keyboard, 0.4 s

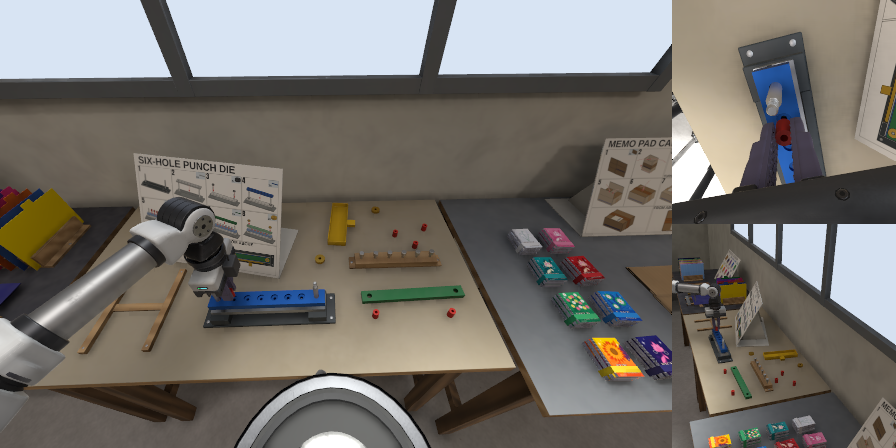R -242 512 298, 0 100 0, -3 0 100, 14. Base. Camera 612, 0 71 71, 100 0 0

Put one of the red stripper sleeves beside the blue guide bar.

> f8 x14
